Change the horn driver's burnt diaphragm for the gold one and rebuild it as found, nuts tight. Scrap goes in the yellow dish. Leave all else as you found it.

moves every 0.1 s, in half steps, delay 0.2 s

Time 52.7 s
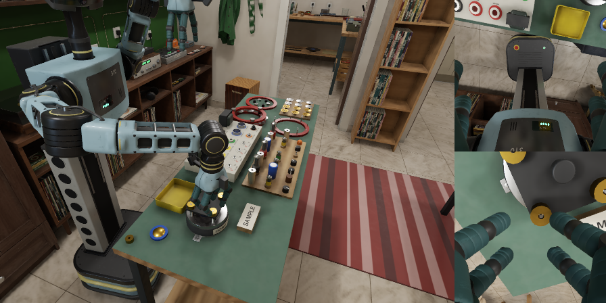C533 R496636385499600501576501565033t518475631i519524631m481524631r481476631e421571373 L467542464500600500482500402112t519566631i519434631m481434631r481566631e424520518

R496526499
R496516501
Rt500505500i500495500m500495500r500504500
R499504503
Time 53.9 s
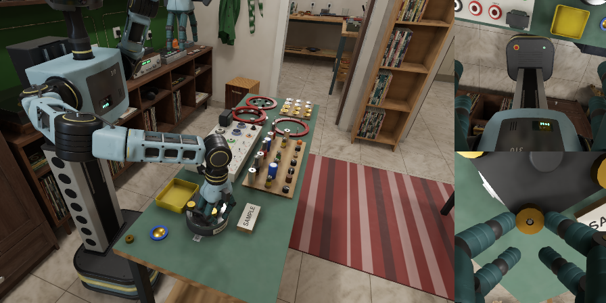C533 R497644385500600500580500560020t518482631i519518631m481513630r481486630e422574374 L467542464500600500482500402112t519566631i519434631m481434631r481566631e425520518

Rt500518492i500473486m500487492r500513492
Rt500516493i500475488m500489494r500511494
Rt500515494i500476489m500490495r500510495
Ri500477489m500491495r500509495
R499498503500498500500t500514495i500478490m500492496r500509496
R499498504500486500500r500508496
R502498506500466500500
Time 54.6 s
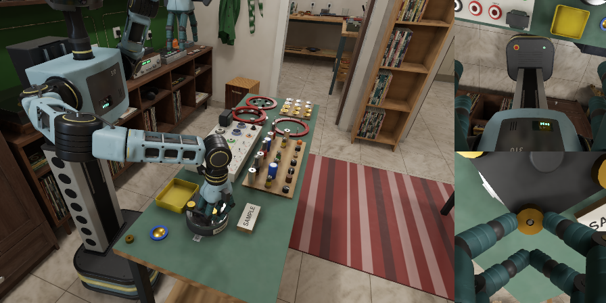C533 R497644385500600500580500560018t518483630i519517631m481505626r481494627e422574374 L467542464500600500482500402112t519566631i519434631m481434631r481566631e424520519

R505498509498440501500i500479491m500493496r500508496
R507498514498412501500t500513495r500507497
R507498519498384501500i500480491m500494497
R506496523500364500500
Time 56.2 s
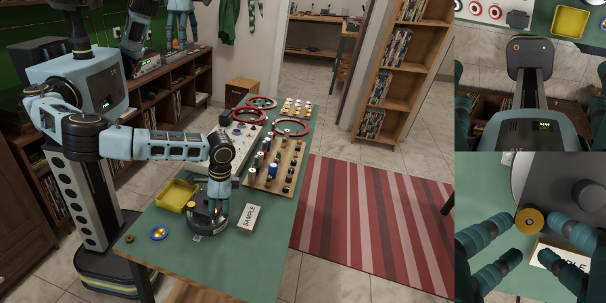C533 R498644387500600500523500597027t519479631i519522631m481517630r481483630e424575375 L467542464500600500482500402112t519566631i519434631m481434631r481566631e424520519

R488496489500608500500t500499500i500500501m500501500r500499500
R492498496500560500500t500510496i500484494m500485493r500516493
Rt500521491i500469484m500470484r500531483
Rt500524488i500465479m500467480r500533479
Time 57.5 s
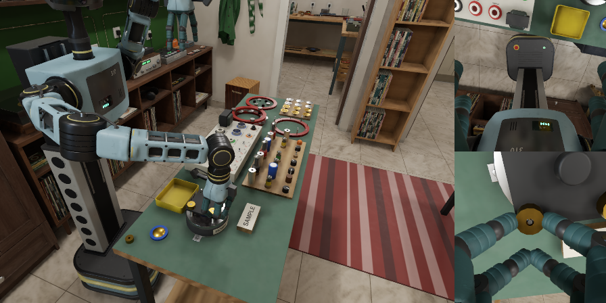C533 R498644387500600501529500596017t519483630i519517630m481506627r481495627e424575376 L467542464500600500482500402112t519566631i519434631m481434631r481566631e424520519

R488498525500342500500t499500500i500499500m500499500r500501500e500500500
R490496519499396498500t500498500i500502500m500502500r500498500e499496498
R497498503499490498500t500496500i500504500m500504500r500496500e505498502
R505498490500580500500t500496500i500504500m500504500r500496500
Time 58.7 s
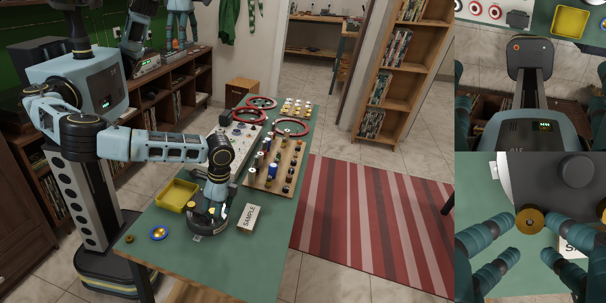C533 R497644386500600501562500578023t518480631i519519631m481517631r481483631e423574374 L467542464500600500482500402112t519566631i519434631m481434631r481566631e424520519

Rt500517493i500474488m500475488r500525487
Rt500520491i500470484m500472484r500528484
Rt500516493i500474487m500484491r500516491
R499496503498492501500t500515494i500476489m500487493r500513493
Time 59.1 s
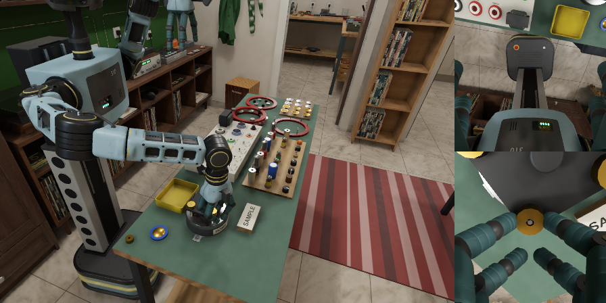C533 R497644385500600501580500560017t518483630i519517631m481506627r481495627e422573374 L467542464500600500482500402112t519566631i519434631m481434631r481566631e425520518

R505496507498450501500t500514495i500477490m500488494r500512494
R509496514500402500500i500478491m500489495r500511495
R510496522500364500500t500513495i500479491m500490495
R507496525500348500500t500512496r500510496
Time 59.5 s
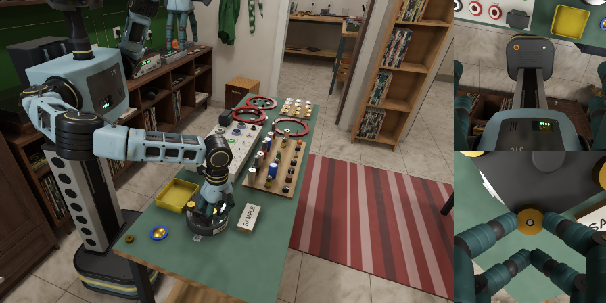C533 R497644385500600500572500570017t519483630i519517631m481506627r481495627e423574375 L467542464500600500482500402112t519566631i519434631m481434631r481566631e424520519

R503496527500344500500t500511496i500481492m500492496r500508496
R497496529500344500500t500508497i500486495m500494497r500506497
R490496527500342500500t500503499i500495499m500498499r500502499
R487498524500358500500t500499500i500501500m500501500r500499500
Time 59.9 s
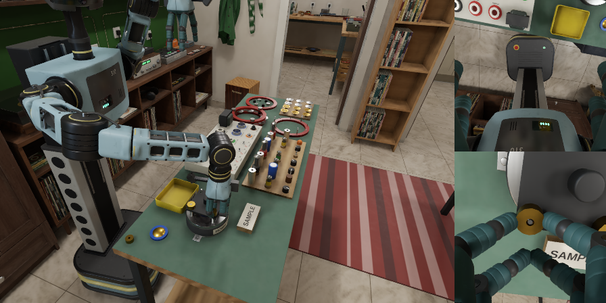C533 R499644389500600500496500600018t519483630i519517631m481506627r481494628e424575376 L467542464500600500482500402112t519566631i519434631m481434631r481566631e424520519

R493498511500440500500t500497500i500503500m500503500r500497500
R501498497500538500500t500495500i500505500m500505500r500495500
R507498485500614500500t500494500i500506500m500511502r500489502e510494511
R506498481500646500500t500497501i500503500m500512503r500488503
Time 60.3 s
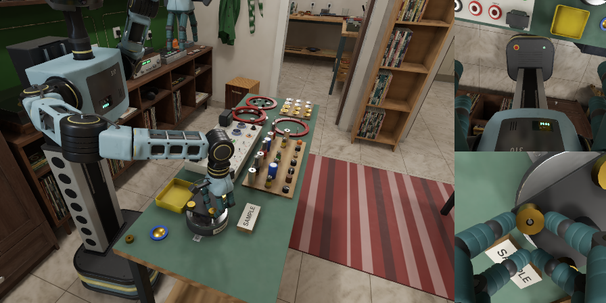C533 R497644391500600500438500578023t519480631i519519631m481508628r481492628e424576375 L467542464500600500482500402112t519566631i519434631m481434631r481566631e424520519

R500498477500656500500m500510503r500490503
R494498477500656500500t500504500i500495500m500500502r500500502
R490498476500658500500t500505500
R487498481500650500500t500506500i500495500m500496500
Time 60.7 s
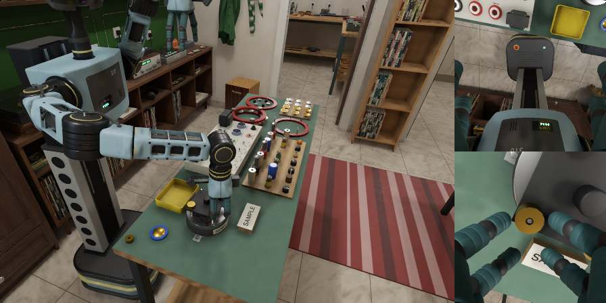C533 R499644388500600501512500599031t519476631i519523631m481520631r481481631e424574376 L467542464500600500482500402112t519566631i519434631m481434631r481566631e424520519

R488498489498608501500t500505500i500495500
R492498496498560501500t500505498i500490497m500491497r500509497
Rt500512494i500480491m500481491r500519491
Rt500515493i500476489m500478489r500522489
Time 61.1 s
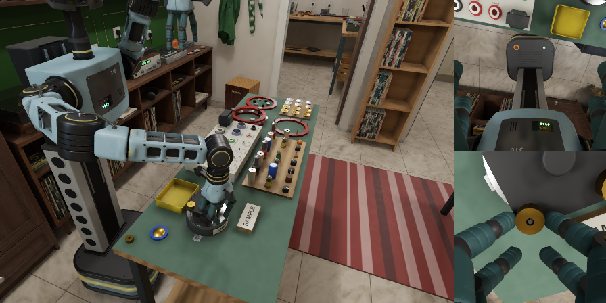C533 R497644385500600501577500564021t519482632i519519632m481516631r481484631e422574374 L467542464500600500482500402112t519566631i519434631m481434631r481566631e424520519

Rt500512495i500480491m500487493r500513493
Rt500514495i500480491m500489495r500511494
Ri500479491r500512494
R499496503499492498500m500488495
R503496508500450500500
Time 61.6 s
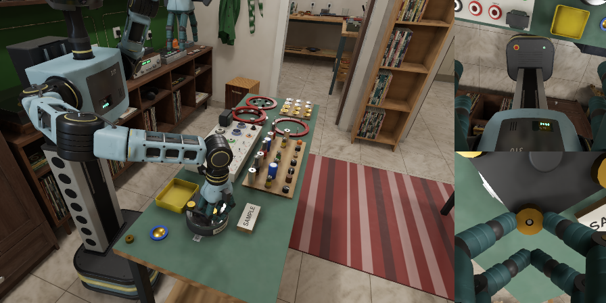C533 R497644385499600500580500560018t519483630i519516630m481506627r481495627e422574374 L467542464500600500482500402112t519566631i519434631m481434631r481566631e424520519

R507496514500404500500
R509496520500366500500t500513496i500480492m500490495r500511495
R507496525500348500500t500512496i500481492m500491495r500510495
R501496527500344500500t500511496i500482493m500492496r500509496
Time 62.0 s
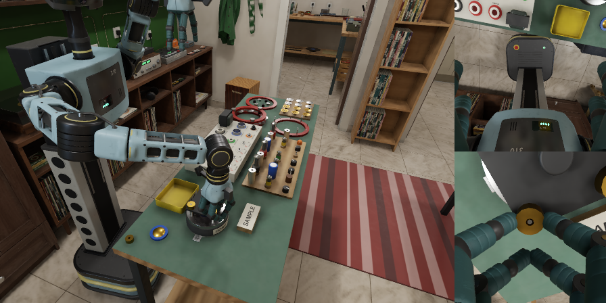C533 R498644386500600500558500581018t519483630i519517631m481505628r481494627e423575375 L467542464500600500482500402112t519566631i519434631m481434631r481566631e424520519

R495496527500342500500t500508497i500487495m500494497r500506497
R490496527500342500500t500503499i500495499m500498499r500502499e503496503
R487496524500358500500t500499500i500501500m500501500r500499500e500494500
R493496511500440500500t500497500i500503500m500503500r500497500e506496504
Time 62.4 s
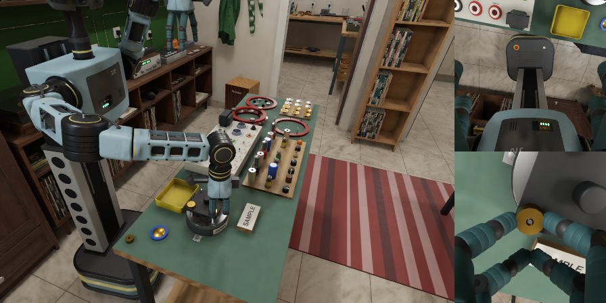C533 R498644390500600500475500597018t519483630i519517631m481506628r481494628e424575375 L467542464500600500482500402112t519566631i519434631m481434631r481566631e424520519

R501498497500536500500t500495500i500505500m500505500r500495500
R507498485500614500500t500494500i500506500m500512502r500489502
R505500479500646500500t500497501i500503500m500512503r500488503
R500500477500656500500m500510502r500490502
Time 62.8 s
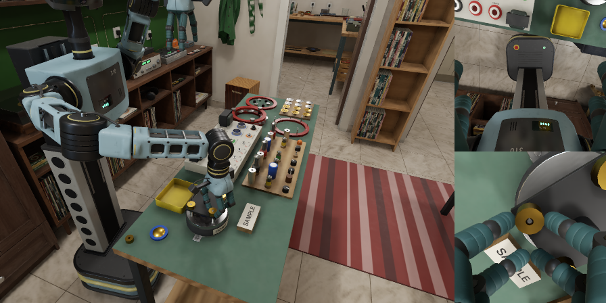C533 R498643391500600500449500586027t519478631i519521631m481510628r481490628e424575376 L467542464500600500482500402112t519566631i519434631m481434631r481566631e424520519

R494498477500658500500t500505500i500495500m500500502r500500502
R488498479500658500500t500506500m500497501r500503501
R485498482500650500500t500506500i500495500
R488498489500608500500t500502500m500499500
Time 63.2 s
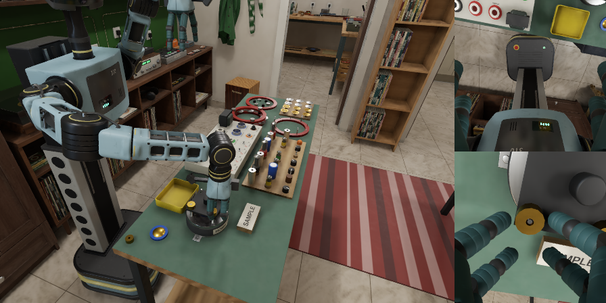C533 R498644387500600500533500594027t519478631i519521631m481519631r481481631e423574375 L467542464500600500482500402112t519566631i519434631m481434631r481566631e424520519

R492498494500560500500t500506497i500489496m500491496r500510496
Rt500512495i500479492m500482492r500519492
Rt500513495i500479491m500482492r500518492
Rt500506498i500488496m500496499r500504498
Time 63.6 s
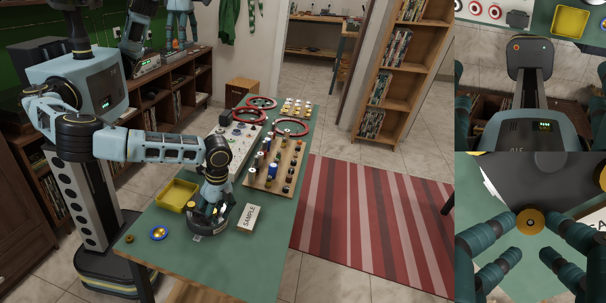C533 R497644385500600501580500561020t519483631i519518631m481512629r481488630e422574374 L467542464500600500482500402112t519566631i519434631m481434631r481566631e424520519

Rt500504499i500492497m500501501r500498501
R499496503m500502501
R499496503500492500500r500498501
R505496507500450500500i500492497
R509496514500402500500m500501500
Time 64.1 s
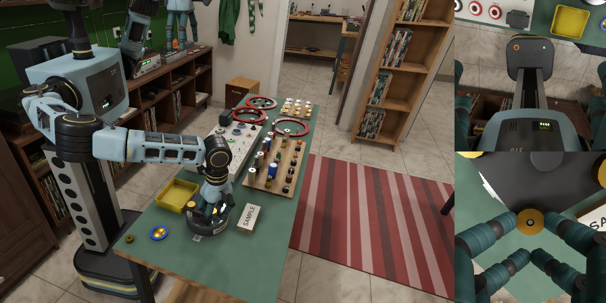C533 R497644385500600501580500560019t519482631i519518631m481508628r481492628e422574374 L467542464500600500482500402112t519566631i519434631m481434631r481566631e424520519

R510496522500364500500t500504499e517500519
R507496525500350500500
R501496527500344500500t499506498i500489496m500498499r500502499
R497496527500342500500t500505498i500491497m500497499r500503499
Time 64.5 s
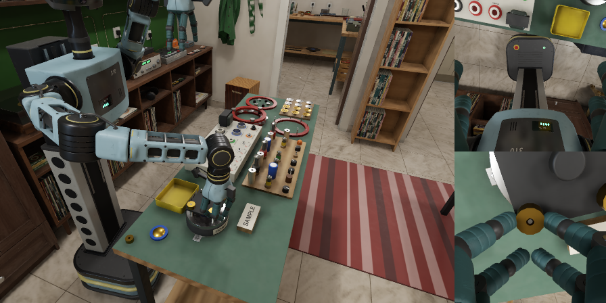C533 R498644387500600501539500592020t519482631i519518631m481509628r481492628e424574376 L467542464500600500482500402112t519566631i519434631m481434631r481566631e424520519

R490496527500342500500t500502500i500497500m500499500r500501500
R489496523500358500500t500499500i500501500m500502500r500498500
R493498511500442500500t500496500i500503500m500505501r500495501
R501498497499538498500t500495500i500505500m500506501r500494501
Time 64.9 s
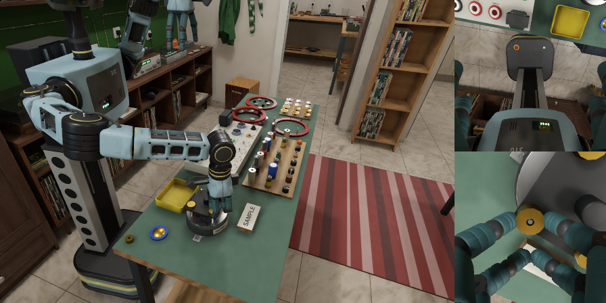C533 R498644391499600500454499589021t519482631i519518631m481508628r481493628e424575376 L467542464500600500482500402112t519566631i519434631m481434631r481566631e424520519

R505500485500614500500
R505500479500646500500t500499500i500502500m500507501r500492501
R500498477500654500500m500508502r500491502
R494498477500656500500t500505500i500494500m500501502r500498502e497492497
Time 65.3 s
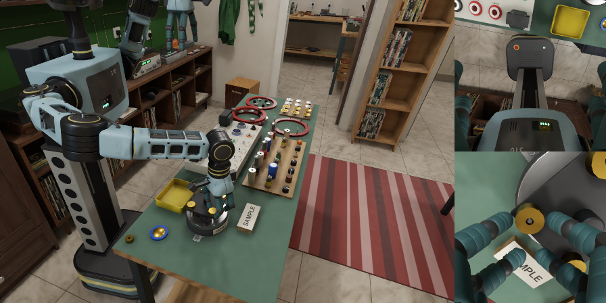C533 R498643390500600500468500595030t519477631i519523631m481513629r481487629e424575376 L467542464500600500482500402112t519566631i519434631m481434631r481566631e424520518

R490498478500658500500
R485498482500650500500t500505500i500494500
R488498489498608501500t500502499i500495498m500497499r500504498
R492498494498560501500t500510496i500484493m500486494r500515493
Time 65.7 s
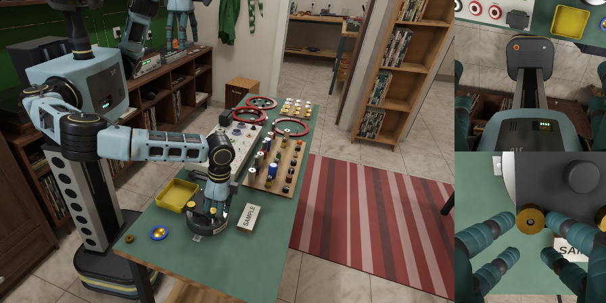C533 R498644386500600501553499585022t519481631i519519632m481516631r481483631e423574375 L467542464500600500482500402112t519566631i519434631m481434631r481566631e424520519

Rt500517493i500474487m500477488r500524488
Rt500518492i500473486m500478488r500523488
Ri500473487m500484492r500516492
Rt500517493i500474488m500486493r500514493
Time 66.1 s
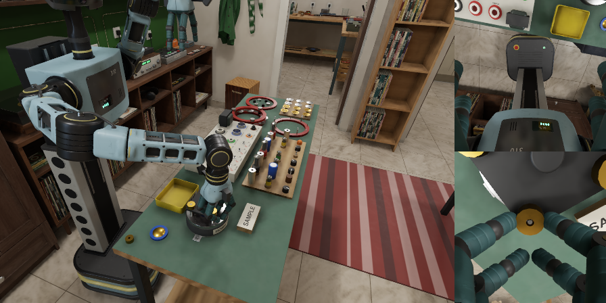C533 R497644385499600500580500560018t519483630i519517630m481506627r481495626e422574374 L467542464500600500482500402112t519566631i519434631m481434631r481566631e424520519

Rt500516494
R499496503500492500500t499515494i500475489m500487493r500512494
R505496507500450500500i500476490m500488494
R509496514500404500500t500514495i500477490m500489495r500511495
R509496520500366500500t500513495i500478490m500490495r500510495
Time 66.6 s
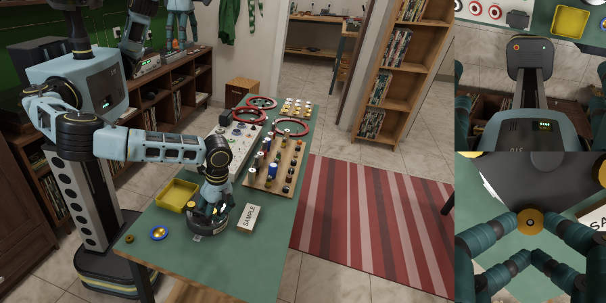C533 R497644385500600500579500562018t519483630i519517631m481506627r481495627e422574374 L467542464500600500482500402112t519566631i519434631m481434631r481566631e424520519

R507496525500348500500
R503496527500344500500t500512496i500479492m500491496r500509496
R497496529500342500500t500509497i500485494m500493497r500506497
R490496527500342500500t500503499i500495498m500498499r500502499
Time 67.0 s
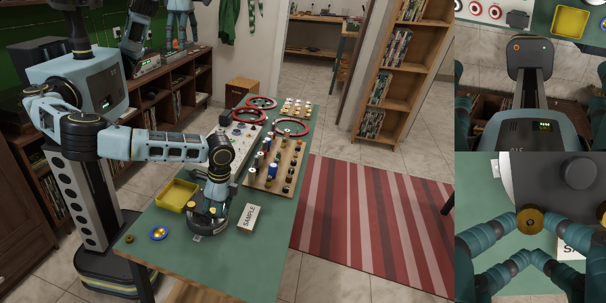C533 R499644388500600500519500598018t519483630i519517631m481506627r481495627e424575376 L467542464500600500482500402112t519566631i519434631m481434631r481566631e424520519

R487496524500358500500t500499500i500501500m500501500r500499500e500494500
R493496511500440500500t500497500i500503500m500503500r500497500e503494503
R501496497500536500500t500495500i500505500m500505500r500495500
R505498485500614500500
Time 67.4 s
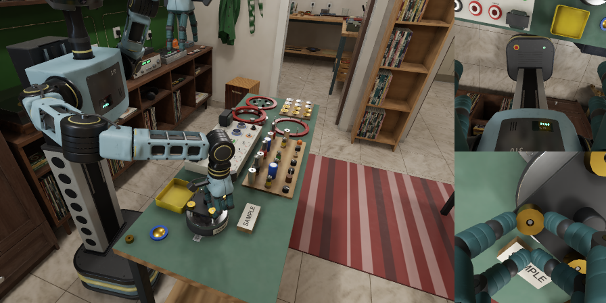C533 R498643391500600500439500579021t519482630i519519631m481508628r481493628e424575375 L467542464500600500482500402112t519566631i519434631m481434631r481566631e424520519

R505500479500646500500t500498500i500502500m500508501r500492501
R500500477500656500500i500501500m500509502r500490502
R494500477500658500500t499504500i500495500m500503503r500496503
R490498478500658500500
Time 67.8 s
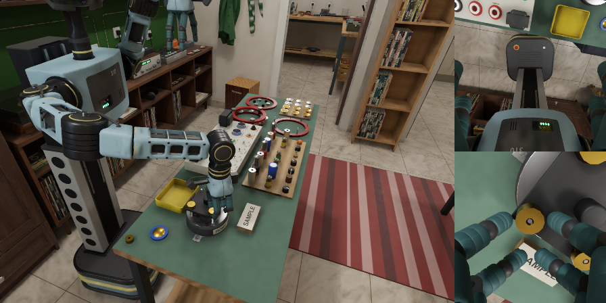C533 R499643389500600500489500599029t519477630i519523631m481514628r481487628e424575376 L467542464500600500482500402112t519566631i519434631m481434631r481566631e424520518

R485498482500650500500t500504501i500495500r500501502
R488496489500608500500t500504501i500499500r500501501
R492498494500560500500t500504499i500491497m500493498r500507498
Rt500514493i500475489m500477489r500522489
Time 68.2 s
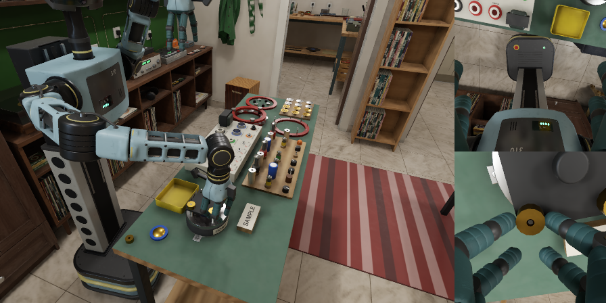C533 R497644385500600501569500572022t518481631i519519631m481516631r481484631e422574374 L467542464500600500482500402112t519566631i519434631m481434631r481566631e424520518

Rt500520489i500467482m500470482r500530482
Rt500516492i500473486m500481489r500518489
Rt500516494i500474488m500486493r500515493
Rt500515494i500475489r500514493
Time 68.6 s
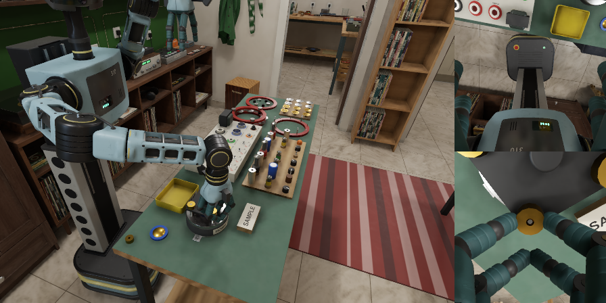C533 R497644385500600501580500560017t518483630i519517631m481505627r481494627e422574374 L467542464500600500482500402112t519566631i519434631m481434631r481566631e424520519

Rt500516494
R496494501t500515494
Rt500514495i500477490m500487494r500513494
Rm500488494r500511494
Rt500513496i500478491m500489495r500511495
Rt500512496i500480492m500491495r500509496
Rt500510497i500482493m500492497r500507497
Rt500508497i500484494m500495498r500505498
R501496504500474500500t500506498i500487496m500498499r500502499
R506496511500426500500t500505498i500489496m500499499r500501499
R509496518500382500500i500490497m500500499r500499500
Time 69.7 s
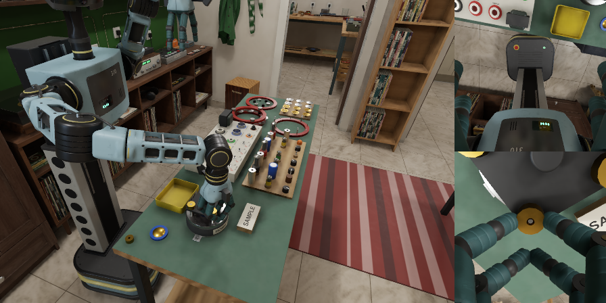C533 R497643385500600501579500562018t518483631i519518631m481506628r481493628e422574374 L467542464500600500482500402112t519566631i519434631m481434631r481566631e424520519

R508498523498354501500t500504499i500490497m500501500e515500518
R505498526498346501500t500505499m500499500r500501500
R499496528500342500500t500506498i500487496m500497499r500503499
R492496526500342500500t500503499i500494498m500498499r500502499
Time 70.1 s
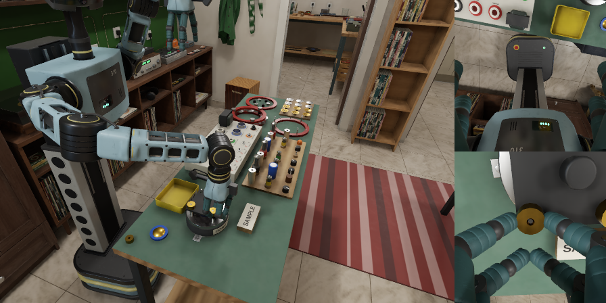C533 R499643387500600500519500598019t518483631i519518631m481507628r481492628e424574376 L467542464500600500482500402112t519566631i519434631m481434631r481566631e424520519

R488498525500342500500t500500499i500501500m500501500r500499500
R489498517500396500500t500498500i500503500m500503500r500497500
R497498503500490500500t500496500i500504500m500505500r500495500
R503498490500580500500t500494500i500505499m500510501r500490501
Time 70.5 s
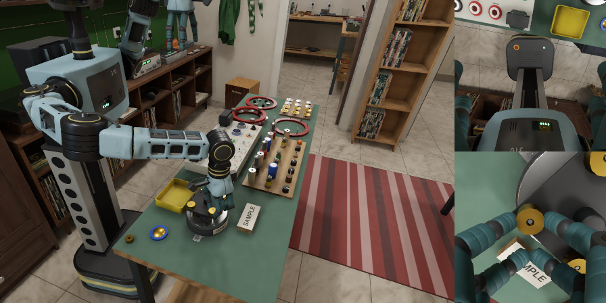C533 R498643391500600500439500579022t518481631i519519632m481508628r481492628e424575375 L467542464500600500482500402112t519566631i519434631m481434631r481566631e424520519

R507498483500634500500m500511502r500489502
R503498480500652500500t500499500i500502500m500510502r500491502
R498498477500656500500m500507502r500494502e503496501
R492498477500658500500t500504500i500495500m500498501r500502501e494490496
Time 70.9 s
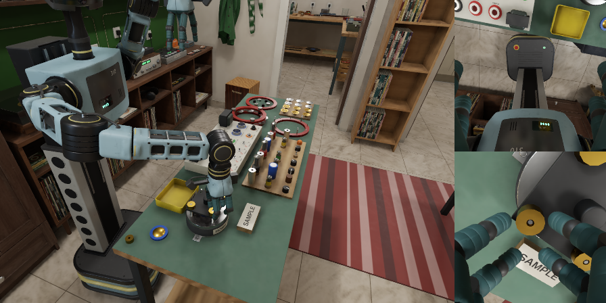C533 R498643389500600500490500599032t518476631i519524631m481518630r481481630e424575376 L467542464500600500482500402112t519566631i519434631m481434631r481566631e424520519

R488498479499658498500t500504500m500497501r500503501
R486498484500632500500t500504500i500495500m500496500r500504500
R490498491500584500500t500504500i500495500m500497500r500503500
Rt500500501i500499500m500499500r500501500
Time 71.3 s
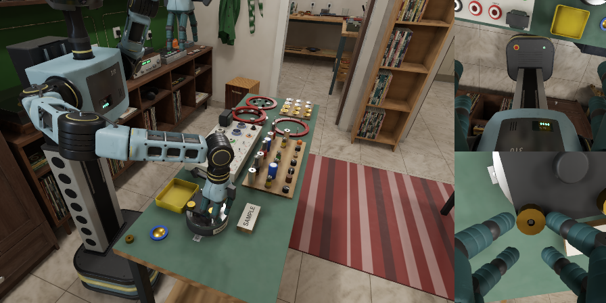C533 R497643385500600500569500572024t518480631i519520631m481518631r481482631e422574374 L467542464500600500482500402112t519566631i519434631m481434631r481566631e424520519

R496498501t500510496i500483493m500483493r500516493
Rt500520490i500469483m500470483r500530483
Rt500522489i500465480m500469481r500531481
R499496504500490500500t500517492i500471485m500483490r500518490
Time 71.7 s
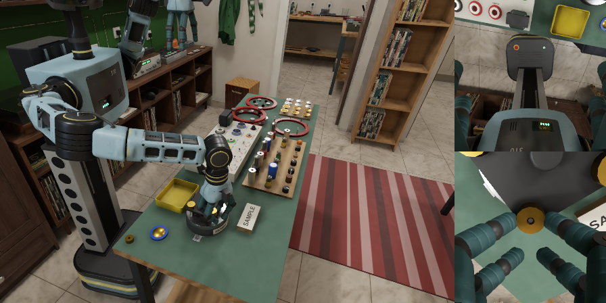C533 R497644384500600501580500559018t518483630i519517630m481505627r481494627e422573374 L467542464500600500482500402112t519566631i519434631m481434631r481566631e424520519

R503496509500450500500t500516493i500473486m500485491r500516491
R508496516498402501500t500515494i500474487m500485492r500515492
R510496522498364501500m500486492r500514492
R507496525500348500500t500514494i500475488m500486493r500514493
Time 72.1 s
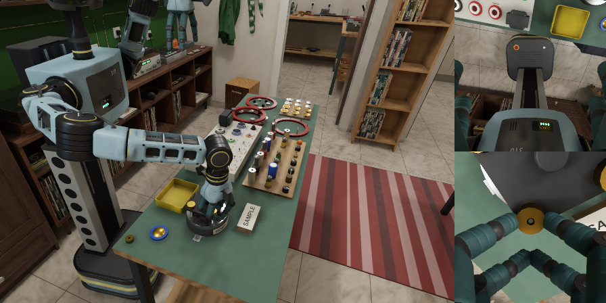C533 R497644385500600501566500575017t518484630i519517630m481505626r481495626e423574374 L467542464500600500482500402112t519566631i519434631m481434631r481566631e424520519

R501496527500344500500m500487493r500513493
R495496527500344500500t500511496i500481492m500490495r500510495
R490496527500342500500t500504499i500493498m500497498r500503498
R486496522500358500500t500499500i500501500m500501500r500499500
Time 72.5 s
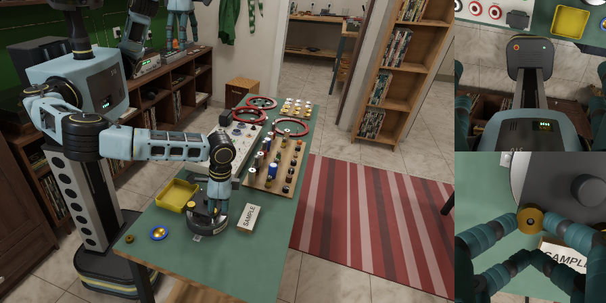C533 R499644389500600500485500599018t518483630i519517630m481505627r481494627e424575376 L467542464500600500482500402112t519566631i519434631m481434631r481566631e424520519

R491496512500440500500t500497500i500503500m500503500r500497500
R501498496500538500500t500496500i500504500m500504500r500496500e505496507
R505498485500614500500
R505498479500646500500i500501500m500505501r500495501
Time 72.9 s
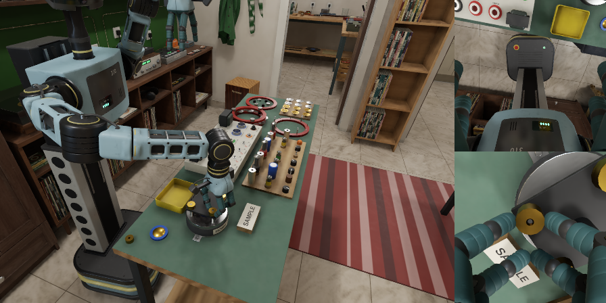C533 R498643391500600500442500582024t518480630i519520631m481508627r481491627e424575375 L467542464500600500482500402112t519566631i519434631m481434631r481566631e424520519

R500498477500656500500i500501500m500509502r500491502
R496498478500656500500t500503501i500496500m500505504r500495504
R490498478500658500500
R485498482500650500500t500504500i500496500
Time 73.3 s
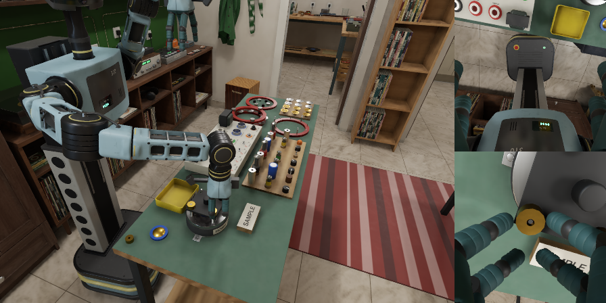C533 R498643387500600501523499597026t518479631i519521631m481515629r481484629e424575375 L467542464500600500482500402112t519566631i519434631m481434631r481566631e424520519

R487498488498608501500t500501500i500499500m500501501r500499501
R492498494498560501500t500506498i500490497m500491497r500509497
Rt500514494i500478490m500480490r500520490
Rt500519491i500470485m500473485r500527485
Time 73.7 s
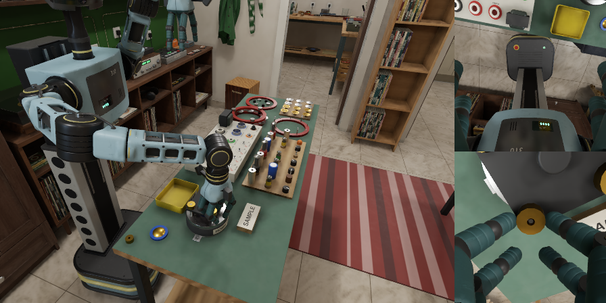C533 R497643385500600500579500562021t518482631i519519631m481515631r481485631e422574374 L467542464500600500482500402112t519566631i519434631m481434631r481566631e424520519

Rt500517493i500473487m500482490r500518490
Rr500515492
R502496506500474500500i500474488m500486493r500514493
R506496511500426500500t500516494
